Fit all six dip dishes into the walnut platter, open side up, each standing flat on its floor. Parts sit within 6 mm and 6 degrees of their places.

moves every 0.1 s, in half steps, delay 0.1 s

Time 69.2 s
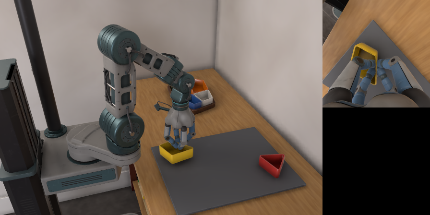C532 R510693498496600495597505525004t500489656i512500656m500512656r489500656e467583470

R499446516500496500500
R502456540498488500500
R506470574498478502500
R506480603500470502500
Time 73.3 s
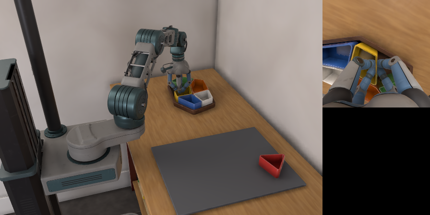C532 R517698613504600495512505599004t500489656i512500656m500512656r489500656e486612554

Rt500518489i471500480m501472481r528500480
R500498500t500506497i490500495m500490495r510500495
Rt500499500i501500500m500501500r499500500
Rt500497500i503500500m500503500r497500500
Rt500496499i504500499m500504499r496500499
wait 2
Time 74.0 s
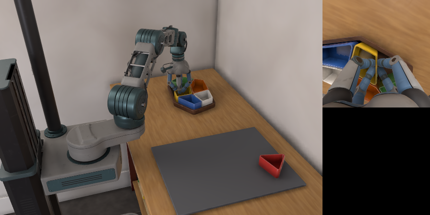C532 R517698613504600495512505599011t500485656i516500656m500516656r485500656e486612554

R500488498t500499500i501500500m500501500r499500500
R500474498t500498501i501500501m500501501r498500501
R500458500t500497501i502500501m500502501r497500501
R502450498
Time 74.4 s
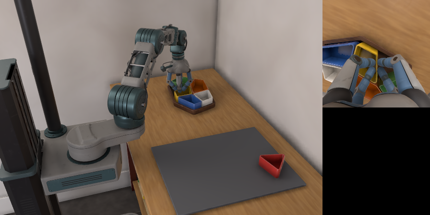C532 R517695613504600495512505599015t500483656i518500656m500518656r483500656e486611553

R509456487500502500500t500498501m500502501r498500501
R518464467500504500500i501500501
R534474438500508500500t500499501r499500501
R549482413500512500500
